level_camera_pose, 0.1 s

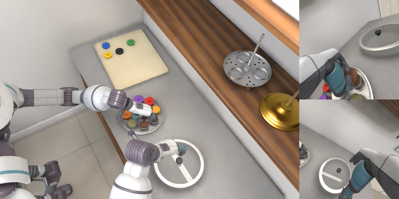R 62 1081 402, 0 100 0, 92 0 40, 119, tips 21 -14 152, 30 130 154, 6 130 155. L -30 1266 679, 7 100 2, -99 7 -12, 2, tips 24 -40 133, 27 -70 135, 9 -56 78. Base. Camera 1353, 0 84 54, 100 0 0
R516770351500600500592500540119t500500500i500500500m500500500 L492816420507600502401507488002t500500500i500500500m500500500 B500500500

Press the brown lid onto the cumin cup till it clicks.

L492819419507600501401507489000t501494497i501507497
